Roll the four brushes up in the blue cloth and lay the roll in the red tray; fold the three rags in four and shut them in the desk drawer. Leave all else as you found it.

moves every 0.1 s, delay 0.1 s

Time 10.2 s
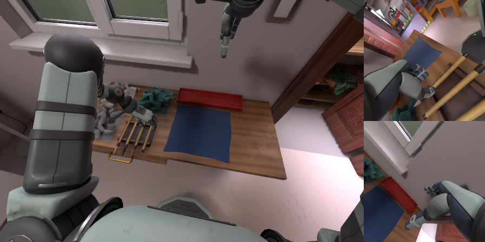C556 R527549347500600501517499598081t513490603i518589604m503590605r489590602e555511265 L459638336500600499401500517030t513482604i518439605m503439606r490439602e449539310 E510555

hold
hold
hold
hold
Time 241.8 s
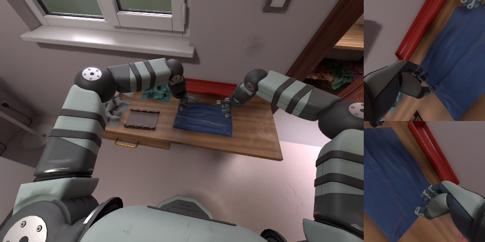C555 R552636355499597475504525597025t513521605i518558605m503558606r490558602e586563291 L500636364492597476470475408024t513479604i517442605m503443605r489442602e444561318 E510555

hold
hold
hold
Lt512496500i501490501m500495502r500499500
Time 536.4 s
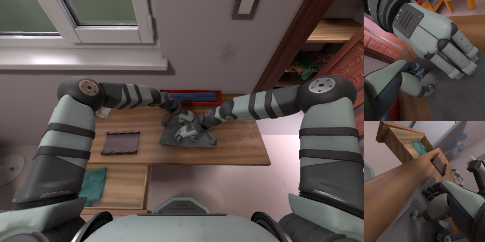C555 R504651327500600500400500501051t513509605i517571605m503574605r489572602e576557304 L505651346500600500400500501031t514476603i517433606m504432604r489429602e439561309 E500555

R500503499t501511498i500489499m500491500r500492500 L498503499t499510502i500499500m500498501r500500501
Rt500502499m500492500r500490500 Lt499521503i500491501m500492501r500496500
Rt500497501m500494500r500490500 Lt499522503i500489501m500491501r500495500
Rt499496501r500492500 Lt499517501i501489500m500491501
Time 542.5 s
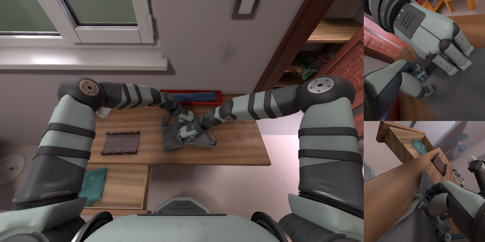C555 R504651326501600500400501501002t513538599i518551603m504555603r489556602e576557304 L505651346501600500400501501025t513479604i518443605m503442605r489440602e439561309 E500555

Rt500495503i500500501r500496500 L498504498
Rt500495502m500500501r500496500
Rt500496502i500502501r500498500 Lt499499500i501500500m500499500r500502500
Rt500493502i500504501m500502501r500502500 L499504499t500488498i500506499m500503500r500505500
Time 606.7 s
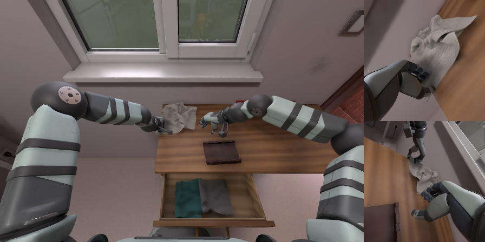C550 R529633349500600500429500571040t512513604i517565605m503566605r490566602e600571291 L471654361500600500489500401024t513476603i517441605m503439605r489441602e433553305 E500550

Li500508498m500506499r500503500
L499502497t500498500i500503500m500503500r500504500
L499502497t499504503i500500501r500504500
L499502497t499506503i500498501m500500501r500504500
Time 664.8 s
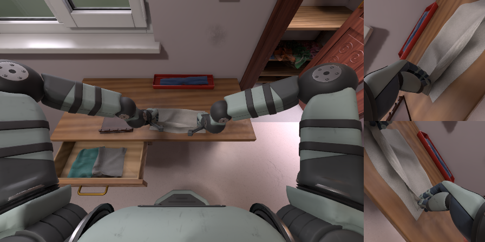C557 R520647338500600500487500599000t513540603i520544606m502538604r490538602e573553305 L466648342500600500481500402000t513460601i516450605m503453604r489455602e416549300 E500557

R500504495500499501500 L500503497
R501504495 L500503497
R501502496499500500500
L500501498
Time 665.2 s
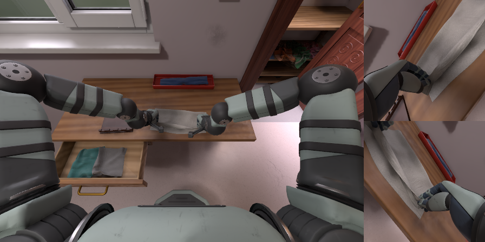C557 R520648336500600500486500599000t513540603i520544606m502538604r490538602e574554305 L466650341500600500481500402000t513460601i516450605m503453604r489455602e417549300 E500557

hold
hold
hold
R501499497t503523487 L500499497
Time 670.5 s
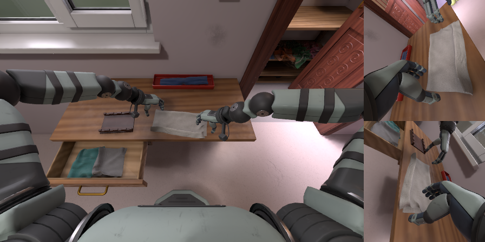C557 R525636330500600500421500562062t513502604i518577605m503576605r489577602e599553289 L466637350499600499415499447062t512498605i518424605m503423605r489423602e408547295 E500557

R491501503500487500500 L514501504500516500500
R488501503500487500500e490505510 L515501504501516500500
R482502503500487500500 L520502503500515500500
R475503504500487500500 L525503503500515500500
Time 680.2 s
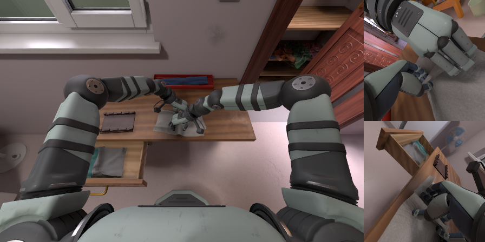C557 R494650336500600501401500511035t512516604i518563605m504563605r489561603e570563308 L497651356501600501401501511009t513470603i518449604m504448604r489448602e439565310 E500557

Rt502515496i500490498m500494499r500496500
Rt500503500i500496500m500496500r500495500 Lt500503501i500498501m500498501r500501500
R502503499t500497502i500498500m500499501 L499504499t500506501i500495501m500496501r500496500
R501504499t500495502i500499500r500496500 Lt499509501i500492501m500493501r500491500
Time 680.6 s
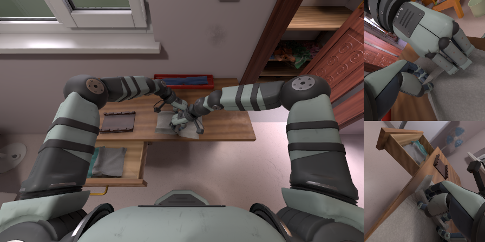C557 R494651336500600500401500511007t514535600i518554604m504556604r489556603e570563308 L497651356501600501401501511011t513472603i518449604m504448604r489450603e440565310 E500557

Rt500495502i500499501m500499501 L499503498t499509501i500492501m500492501
R502504499t499495502i500501501m500500501r500498500 Lt499508501i500492501m499493501r501492499
Lt500507501i500493501m499495501r501494499
Rr500498500 L499504499t500506501i500494501m499496501r501495499
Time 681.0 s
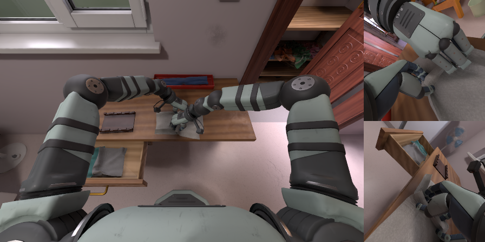C557 R494650336499600501401499511010t513530603i517552604m504554604r489552603e570563308 L497651355501600501401501511024t512479604i518443605m504442605r489441602e440565310 E500557

Rt500497501 Li500494501r500497500
R502504499t500496501r500499500 L499504499t500499500i500498500m500499500r500503501
Rt500494501i500503501m500502500r500503500 Lt501489498i500505499m500503499r500508501
Rt500492501i500504501m500503500r500507500 L499503499t502479494i500511497m500506498
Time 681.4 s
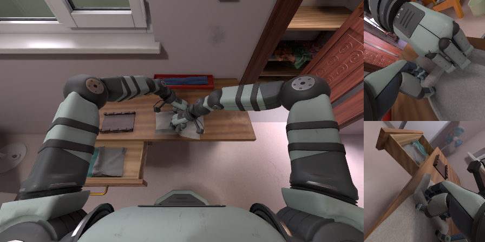C557 R494650336499600501401499511012t513529603i517553604m504554605r489550603e570563308 L497651356501600501401501511029t513482604i517440605m503439605r490438602e440565310 E500557

Ri500505501m500504501r500508500 Lt503472490i500515496m500508498
Rt499493501i500506501 Lt502481493r500503500
Rt499493501i500506501m500503501 L499502498t500495498i500505499m500503500r500503500
R502503499t500493501i500506501 L499503499t499501501i500503500r500504500
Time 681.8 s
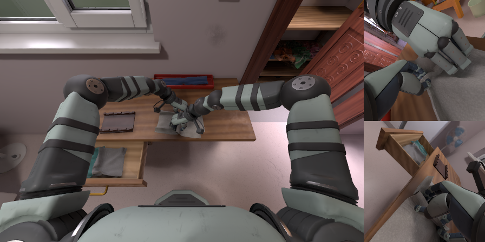C557 R494650336500600501401500511019t513524603i517555605m504557605r489558603e570563308 L497651355501600500401501511001t515461599i518449603m503446603r490445602e439565310 E500557

Lt499504502i500502500m500500501r500504500
R501504499t500495501i500505501 Lt499505503i500500501
Rt500496501 L499504499t499506502m500499501r500503500
Rt500502500i500499500m500498500r500498499 Lt499505502i500499501
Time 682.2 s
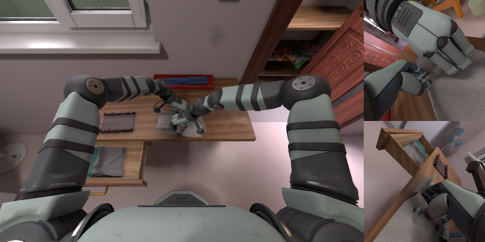C557 R494650336500600501401500511026t512520604i517558605m504558605r489559603e570563308 L497651355501600501401501511004t514465601i518450604m503447604r489448603e439565310 E500557

Rt501510498i500495499m500497499r500495499 Lt499506502i500497501m500498501r500499500
Rt502521494i500489497m500494498r500495500 Lt499508502i500494501m500497501r500496499
Rt503527490i500485495m500492497r500496500 Lt499509502r500495499
Rm500493498r500497500 Lt499507502i500496502m500499502r500498500
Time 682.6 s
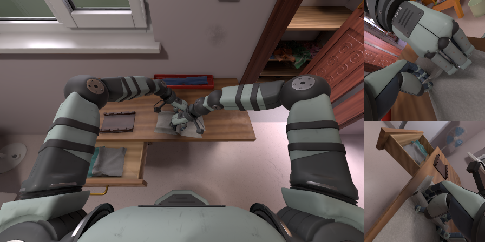C557 R494650336500600501401500511013t513529602i517554604m504555604r489555602e570563308 L497651356501600501401501511009t514469603i518449604m503447604r489447602e440565310 E500557

Ri499489497m500495499r500497500 L499504498t499507502i500497502
Rt503512495i499488497r500497500 L499504498t499502501i500499501m500501501r500503500
R502504498t503513495m500496499r500497500 L498504499t500496499i500501500m500501500r500505500
Rt504514494i500487496m500495499r500497500 Lt501485496i500507498m500504499r500506500
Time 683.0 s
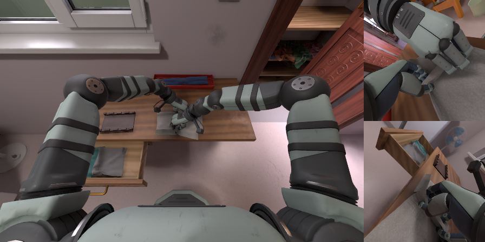C557 R494650336500600501401500511001t512537600i517551604m503550603r489551602e570563308 L497651356501600501401501511014t513474604i518448605m503447605r489446602e440565310 E500557

Rt503513495r500497500 Lt502477491i499512496m500506498
Rt504515493i499486495m500494498 L499503499t502477489i499513495m501507497
Rt504516492i498485495r500497500 Li499512495m501506497r500503500
R502504498m501494498 L499503499t501481491m500505498
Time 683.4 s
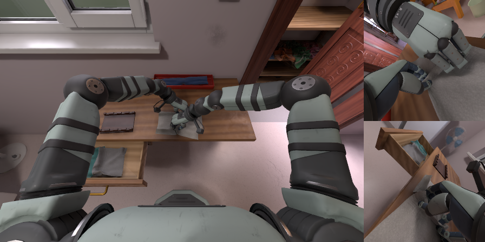C557 R494650336499600501401499511000t512537601i518551604m503549604r489548602e570563308 L497651355501600500401501511001t514464602i517451604m503451604r489451602e440565310 E500557

Rt504517492
Ri500484494m501493498 L499504499t502481490i500513495m500505498r500502500
Rt504518491r500498499 Lt502481490i500514495
Lm501506498
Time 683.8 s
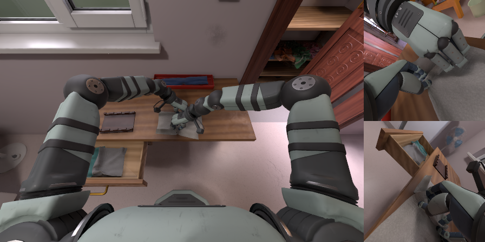C557 R494650336499600501401499511000t512537601i517550605m504549604r489547603e570563308 L497651355501600501401501511000t514464602i517451604m503451604r489453602e440565310 E500557

Rt504519491m500493497r501497499 Lt502480490
Lm500506498r500501500
R502504498 L499503499r500502500
Ri499484494m501492497r500498500 Li499515494
Lt502479489
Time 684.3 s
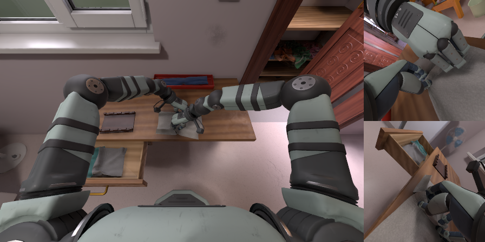C557 R494650336499600501401499511000t512537602i518550605m503548605r490546602e570563308 L497651355501600500401501511000t514464602i517451605m504452604r489454603e440565310 E500557

Rt504520490
Ri497484493r500497499
Rm500492496
hold
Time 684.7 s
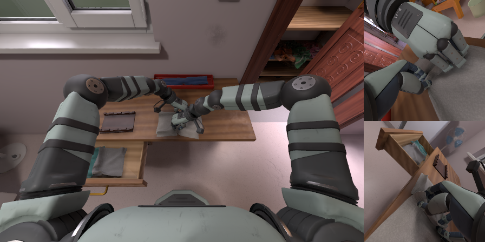C557 R494650336499600501401499511000t512536602i517549605m504548605r489545603e570563308 L497651355501600500401501511000t514464602i516451605m503453604r489455602e440565310 E500557

R502502499 L499500500
R501496499 L498494500
R501490499 L499488500500500501500m500506497
R501485498499500499500 L499484500500500501500
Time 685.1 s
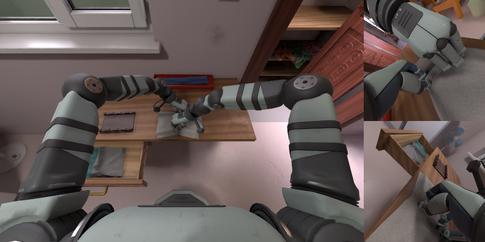C558 R495649335500600500401500511000t512536602i514549605m503548605r489545603e571562307 L497650355500600500401500511000t514464602i515451605m503453604r489455602e439564309 E500557

R501483497 L500483498
R500483497 L500482499
R500484499500500499500 L500483499
R500485499 L499484500500500501500
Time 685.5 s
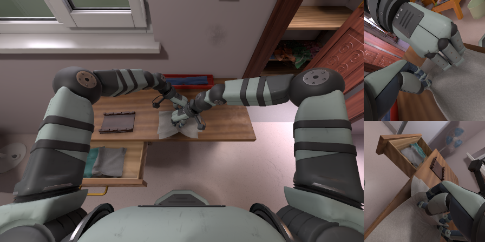C558 R495642335501600500401501511000t512536602i514549605m503548605r489545603e571557306 L497643355499600500401499511000t514463602i515450605m503453604r489456602e439559309 E500557

R500487499 L499487500
R500493498
L500498499
hold
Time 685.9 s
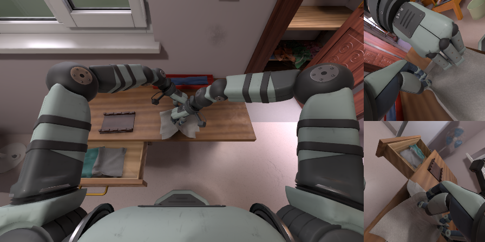C558 R495638335502600499401502511000t512536602i514549605m503548605r489545603e571554305 L497639355499600500401499511000t514463602i515450605m503453604r489456602e439555308 E500557

hold
R500500499
hold
R500494499500499500500 L500494499500499500500
R500485499500498500500 L499484499500498500500
R500477499500498500500 L499477498500497500500
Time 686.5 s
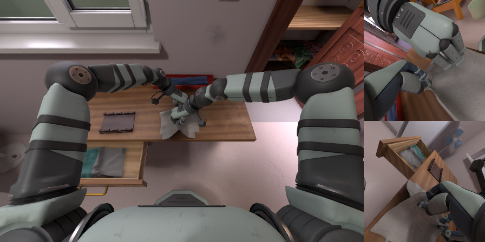C558 R495637335502600499401502510000t512536602i514549605m503548605r489545603e571553305 L497638355498600500401499511000t514463602i515450605m503453604r489456602e438555307 E500557

R500475499501498500500 L499475498500497499500
R501475499501498500500 L499475498500498499500
R501475499500498500500e503492496 L499475499500498500500
R500475500500497501500e503492496 L500476499500498500500
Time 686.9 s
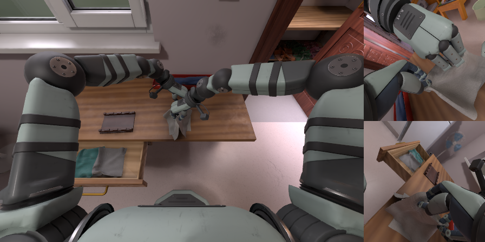C558 R495628335502600500400502507000t512536602i514549605m503548605r489545603e573547303 L496628355499600500400499507000t514463602i515450605m503453604r489456602e436548305 E500557

R501476500e501490495 L500476499500497500500
R501476500500498500500e500489495 L499475499500497500500
R500475499500497500500 L499475498500497500500
R500475499 L499475498
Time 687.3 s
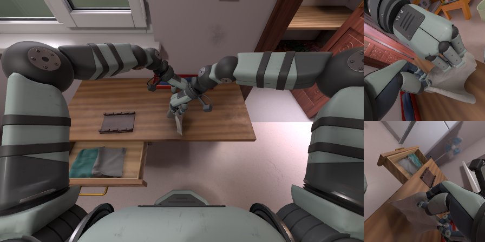C558 R495616335501600500400501503000t512536602i514549605m503548605r489544603e574543300 L496616355499600500400499503000t514463602i515450605m503453604r489456602e435542302 E500557

R500475500500498500500 L499475498500498500500
R501481500500498500500 L499481499500498499500
R500490499 L500491499
hold
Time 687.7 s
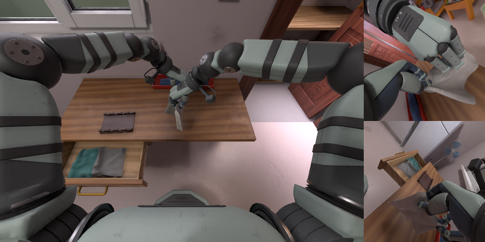C558 R495608335501600500400501500000t512536602i514549605m503548605r489544602e574538298 L496608355500600500400500500000t514463602i515450605m503453604r489456602e433537300 E500557

hold
hold
hold
hold
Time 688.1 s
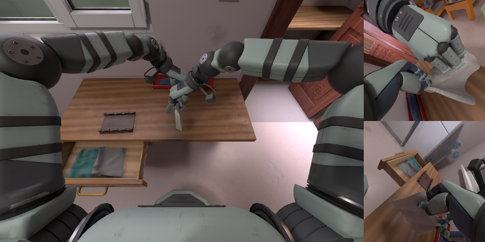C558 R495607335501600500400501500000t512536602i514549605m503548605r489544602e574538297 L496608355500600500400500500000t514463602i515450605m503453604r489456602e433537299 E500557

hold
hold
hold
hold
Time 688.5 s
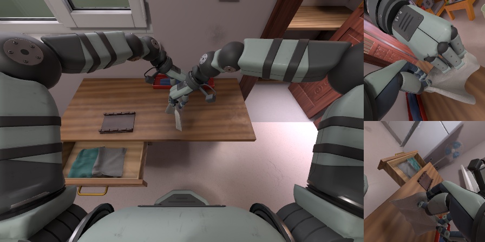C558 R495607335501600500400501500000t512536602i514549605m503548605r489544602e574538298 L496608355500600500400500500000t514463602i515450605m503453604r489456602e433537300 E500557

hold
hold
hold
hold
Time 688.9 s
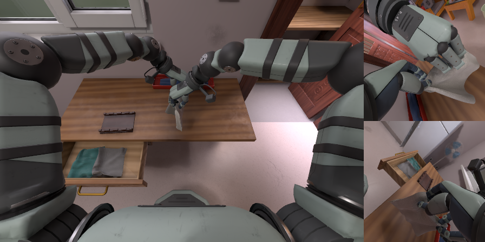C558 R495607335501600500400501500000t512536602i514549605m503548605r489544602e574538298 L496608355500600500400500500000t514463602i515450605m503453604r489456602e433537300 E500557

hold
B497503500
B489509500
B478517500
B467526499
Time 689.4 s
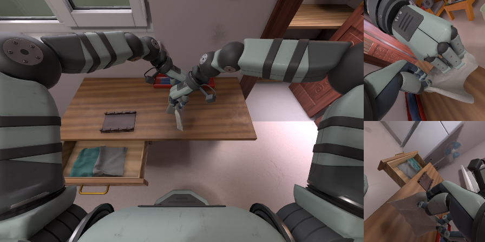C558 R495608335500600499400500500000t512536602i514549605m503548605r489544602e573538297 L495608354500600499400500500000t514463602i515450605m503453604r489456602e433537299 E500557

B459533499
B454537499
B451538500
B452537500
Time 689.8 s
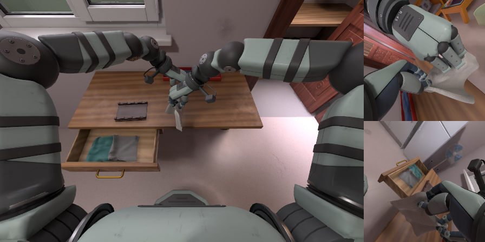C557 R495607335501600500400501500000t512536602i514549605m503548605r489544602e576537300 L496607354500600500400500500000t514463602i515450605m503453604r489456602e435537302 E500557

B456534499
B462530499
B470524500
B480515500
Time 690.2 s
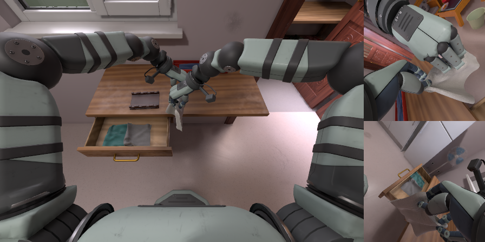C557 R496607336501600500400501500000t512536602i514549605m503548605r489544602e576538300 L496608355500600500400500500000t514463602i515450605m503453604r489456602e435537302 E500557

B491507500
hold
L503500501
hold
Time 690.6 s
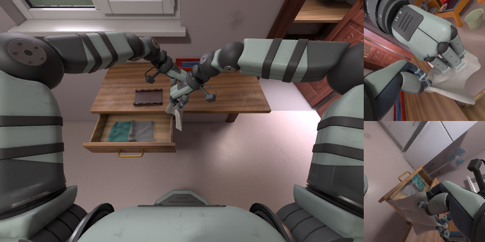C557 R496607336501600500400501500000t512536602i514549605m503548605r489544602e574538298 L496608355500600500400500500000t514463602i515450605m503453604r489456602e434538300 E500557

hold
hold
hold
hold
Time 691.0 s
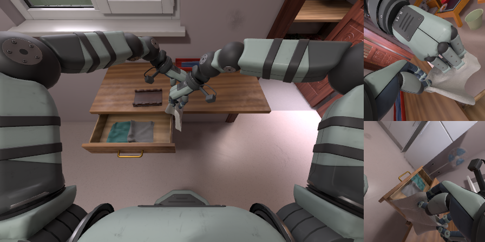C557 R495607335501600500400501500000t512536602i514549605m503548605r489544602e574538298 L496608355500600500400500500000t514463602i515450605m503453604r489456602e433537300 E500557

hold
hold
hold
E501499
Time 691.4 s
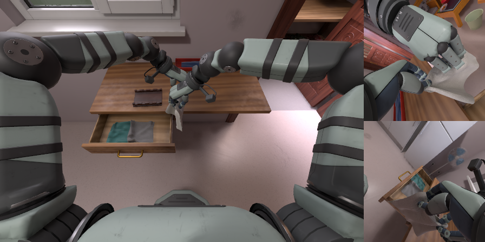C558 R495607335501600500400501500000t512536602i514549605m503548605r489544602e574538297 L496608355500600500400500500000t514463602i515450605m503453604r489456602e433537299 E500557

E515498
E539495
E558492
E559492
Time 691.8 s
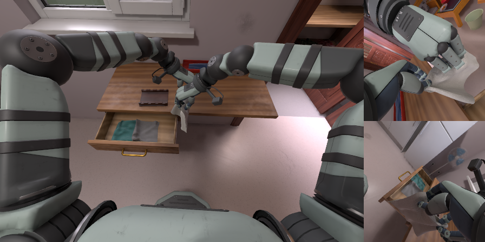C557 R504607335501600500400501509000t512536602i514549605m503548605r489544602e579538291 L506608354500600500400500508000t514463602i515450605m503453604r489456602e439537305 E505556

hold
hold
hold
hold
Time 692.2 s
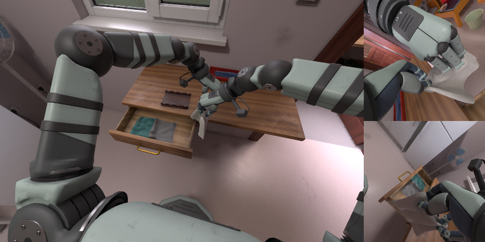C555 R522608332500600500403501525000t512536602i514549605m503548605r489544602e588538276 L527608351500600500403500525000t514463602i515450605m503453604r489456602e452538313 E515555

hold
hold
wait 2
B500501500
B500509500
